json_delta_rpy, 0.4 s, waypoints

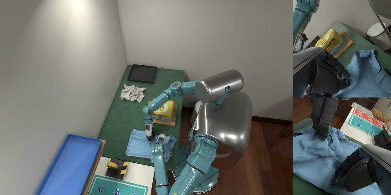R 404 111 20, -27 -6 -96, -9 100 -4, 4, tips 15 36 124, 21 55 125, 4 56 124. L 312 150 73, 3 -10 -99, -24 96 -10, 0, tips 15 -40 124, 22 -54 125, 4 -54 124. Base. Camera 168 592 1195, 30 -54 -78, -90 -42 -5

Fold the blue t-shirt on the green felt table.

{"right": {"position": {"x": -0.6, "y": -1.6, "z": -3.0}, "rotation": {"roll": -0.3, "pitch": 0.2, "yaw": 0.0}, "grip": 0.05, "thumb": {"thumb_x": 0.4, "thumb_y": 0.1, "thumb_z": -0.7}, "index": {"index_x": 0.0, "index_y": 0.5, "index_z": -0.3}, "middle": {"middle_x": -0.1, "middle_y": 1.8, "middle_z": 0.5}}, "left": {"position": {"x": -5.7, "y": 8.7, "z": 1.1}, "rotation": {"roll": -0.3, "pitch": 0.2, "yaw": 1.8}, "thumb": {"thumb_x": 1.5, "thumb_y": -13.4, "thumb_z": -4.9}, "index": {"index_x": -1.2, "index_y": 10.0, "index_z": -4.0}, "middle": {"middle_x": 0.2, "middle_y": 2.5, "middle_z": -1.1}}, "base": {"forward": -0.2, "left": 0.0, "turn_left": 0.0}}
